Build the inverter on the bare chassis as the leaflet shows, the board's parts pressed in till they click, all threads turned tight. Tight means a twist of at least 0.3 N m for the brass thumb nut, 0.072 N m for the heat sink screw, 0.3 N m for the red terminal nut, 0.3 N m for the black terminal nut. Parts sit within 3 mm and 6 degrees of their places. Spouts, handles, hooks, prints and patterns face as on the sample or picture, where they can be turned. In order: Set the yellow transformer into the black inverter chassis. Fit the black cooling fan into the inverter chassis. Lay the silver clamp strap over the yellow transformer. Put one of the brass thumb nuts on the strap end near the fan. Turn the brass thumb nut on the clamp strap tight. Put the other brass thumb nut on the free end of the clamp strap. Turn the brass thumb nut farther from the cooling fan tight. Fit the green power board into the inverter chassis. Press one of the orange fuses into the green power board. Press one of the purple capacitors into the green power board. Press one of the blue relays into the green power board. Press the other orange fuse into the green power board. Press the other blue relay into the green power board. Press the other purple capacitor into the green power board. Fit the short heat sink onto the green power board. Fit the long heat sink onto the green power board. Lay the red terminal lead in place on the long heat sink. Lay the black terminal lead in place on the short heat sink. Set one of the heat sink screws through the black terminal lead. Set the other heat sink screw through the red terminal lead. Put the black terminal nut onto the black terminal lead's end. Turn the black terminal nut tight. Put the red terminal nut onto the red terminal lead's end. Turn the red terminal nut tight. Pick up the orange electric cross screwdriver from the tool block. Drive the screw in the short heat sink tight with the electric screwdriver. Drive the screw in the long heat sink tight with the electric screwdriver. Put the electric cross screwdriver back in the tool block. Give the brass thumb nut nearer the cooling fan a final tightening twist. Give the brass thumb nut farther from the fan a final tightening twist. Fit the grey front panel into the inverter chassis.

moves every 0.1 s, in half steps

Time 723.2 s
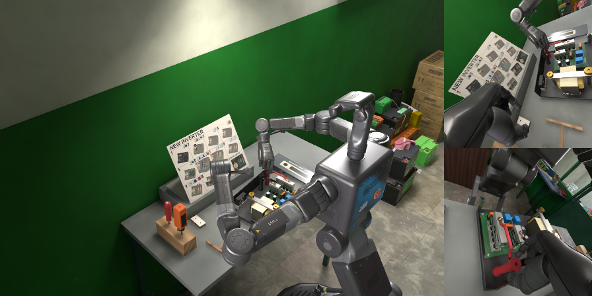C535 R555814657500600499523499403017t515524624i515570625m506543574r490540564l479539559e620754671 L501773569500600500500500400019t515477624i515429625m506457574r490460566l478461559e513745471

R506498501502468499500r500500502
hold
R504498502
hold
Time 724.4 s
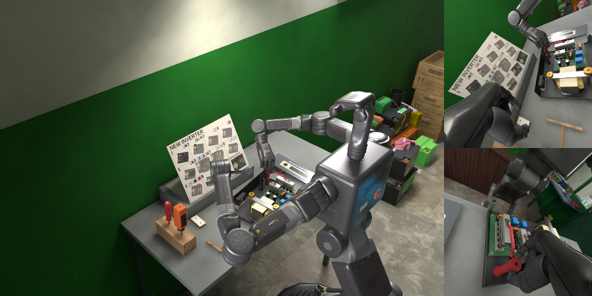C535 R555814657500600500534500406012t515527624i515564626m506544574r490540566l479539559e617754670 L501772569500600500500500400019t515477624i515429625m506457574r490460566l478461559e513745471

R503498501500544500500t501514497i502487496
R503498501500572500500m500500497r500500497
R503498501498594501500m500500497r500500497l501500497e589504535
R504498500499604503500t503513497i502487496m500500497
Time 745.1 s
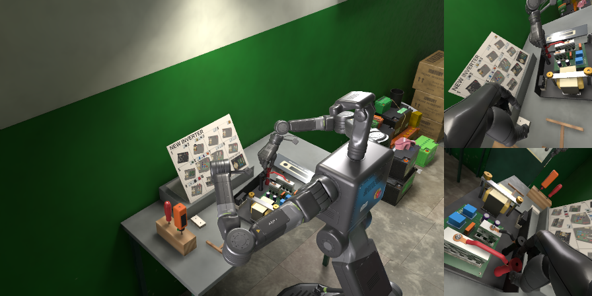C535 R555814657500600500430500429011t513528624i516563625m507545562r490542556l478541551e646758678 L501772569500600500500500400019t515477624i515429625m506457574r490460566l478461559e513745471

R504494500501484502500t500499500i500502500
R504496500501462502500t501498500i500502500
R503498501500434500500t500497500i500503500
R501498502500416500500
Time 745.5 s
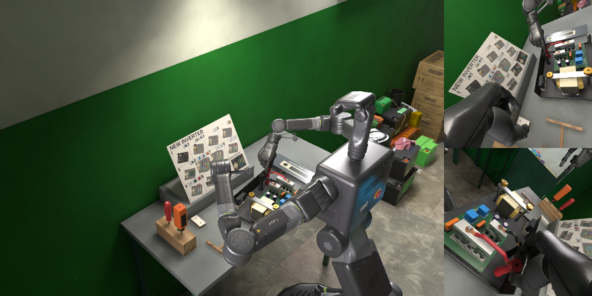C535 R556813657500600500447500415014t513525624i516566625m507544563r490541557l478541551e640759677 L501772569500600500500500400019t515477624i515429625m506457574r490460566l478461559e513745471

R500498500500410500500t501499500i500502500m500500504r500500503l501499502e414492477
R502498499500422500500t502500500i499502500m500500506r500499504l501499505
R503496501500440500500i499502500m500500506r500498504
R504498502500464500500m499500506r500500505
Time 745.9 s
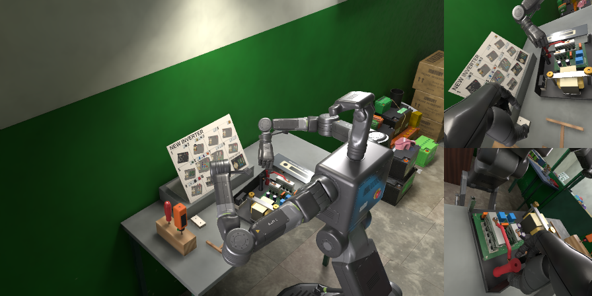C535 R555813657500600500508500400018t514524624i516569625m507544569r490540561l479539555e625758672 L501773569500600500500500400019t515477624i515429625m506457574r490460566l478461559e513745471

R503498501500484500500t501500500m499500505l500500502
Rm500500502r500501503
Rm500500502r500500502l500500502
R503498501
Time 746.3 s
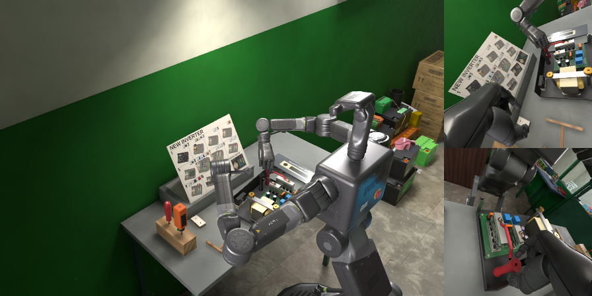C535 R555813657500600499515499401018t515524624i515570625m506543573r490540565l478539558e623758671 L501772569500600500500500400019t515477624i515429625m506457574r490460566l478461559e513745471

Rl500500502
hold
R504498502
hold
hold
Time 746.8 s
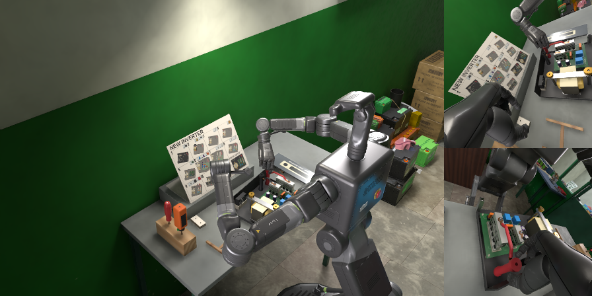C535 R555813658500600500515500401018t515524624i515570625m506543574r490540566l478539560e623758672 L501772569500600500500500400019t515477624i515429625m506457574r490460566l478461559e513745471

hold
Rt500503500i500497500
Rt500505500i500496500
Ri500495500
Rt500504500i500495500
Rt500499500i500495500
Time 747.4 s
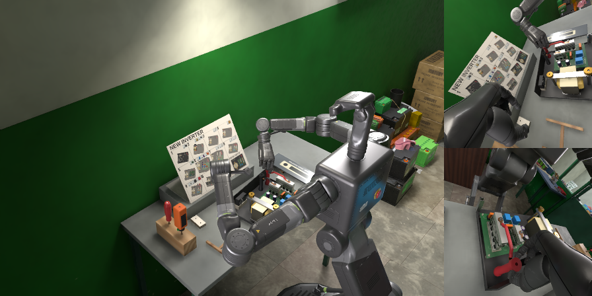C535 R555813658500600500515500401012t515528625i515565626m506543574r490540566l478539560e623758672 L501772569500600500500500400019t515477624i515429625m506457574r490460566l478461559e513745471

Rt500501500i500499500
Rt502520494i503482494m500500498r500500499l501500499
Rt504536485i506467484m500500497r500500497l501500497
Rt506544476i508459475m500500497
Rt506543477m500500497r500500497l501500497
Rt506543477i508459476m500500497r500500497l500500498
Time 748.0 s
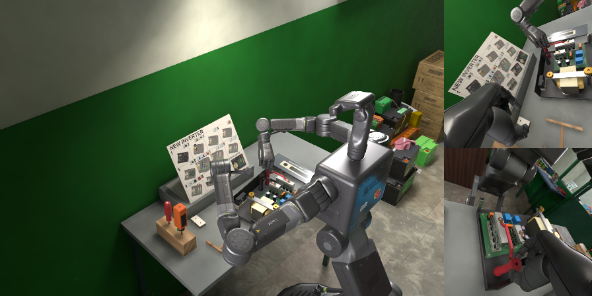C535 R555814658500600500515500401008t515530624i516563625m506543571r491540563l479539557e623758672 L501772569500600500500500400019t515477624i515429625m506457574r490460566l478461559e513745471

Rm500500497l500500498
Ri508458475m500500497r500500497l500500498
R503498498500506500500
R503498498500526500500m500500497r500501497l500501498
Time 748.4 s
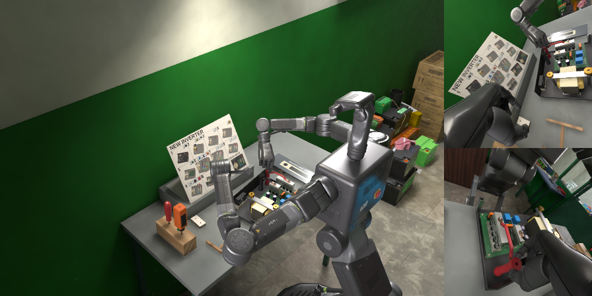C535 R555813658500600500513500401008t515531624i516563625m506544567r491540559l479540554e623758672 L501772569500600500500500400019t515477624i515429625m506457574r490460566l478461559e513745471

R503498498500548500500e545500519
R503498498501558502500m500500497r499501498l500501498
R502496499501554502500
R499496498500532500500t513542477m500501498r499501499l500501499
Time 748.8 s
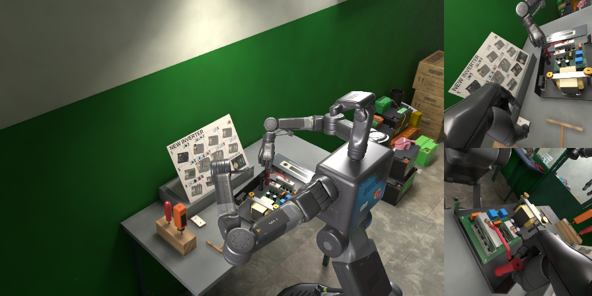C535 R556814658500600500476500403007t507531623i517563625m506544564r490541557l478541552e634758675 L501772569500600500500500400019t515477624i515429625m506457574r490460566l478461559e513745471

hold
Rt517542477i507459476r500502499l500501499
hold
R500496500499504503500t518543476
